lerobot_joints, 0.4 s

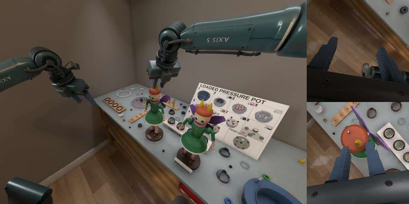R joints 125 3 -106 76 -73 63 42, 533 94 1103, 44 26 -86, 50 -87 0, 26. L joints 114 82 -95 108 -89 90 26, 439 419 1029, 32 -1 -95, 0 -100 1, 67. Torso joints 337. Base. Camera 116 20 1286, 82 19 -54, 22 -97 0
{"right_j1.pos": 125.0, "right_j2.pos": 3.4, "right_j3.pos": -106.1, "right_j4.pos": 76.0, "right_j5.pos": -72.5, "right_j6.pos": 63.1, "right_j7.pos": 41.8, "right_grip.pos": 24, "left_j1.pos": 114.3, "left_j2.pos": 82.0, "left_j3.pos": -95.2, "left_j4.pos": 107.9, "left_j5.pos": -88.8, "left_j6.pos": 89.8, "left_j7.pos": 25.7, "left_grip.pos": 61, "t1.pos": 337.4, "forward.pos": 0.0, "left.pos": 0.0, "turn_left.pos": 0.0}

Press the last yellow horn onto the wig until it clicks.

{"right_j1.pos": 130.8, "right_j2.pos": 11.2, "right_j3.pos": -106.0, "right_j4.pos": 83.3, "right_j5.pos": -71.3, "right_j6.pos": 67.8, "right_j7.pos": 47.8, "right_grip.pos": 24, "left_j1.pos": 114.3, "left_j2.pos": 82.0, "left_j3.pos": -95.2, "left_j4.pos": 107.9, "left_j5.pos": -88.8, "left_j6.pos": 89.8, "left_j7.pos": 25.7, "left_grip.pos": 61, "t1.pos": 337.3, "forward.pos": 0.0, "left.pos": 0.1, "turn_left.pos": 0.0}
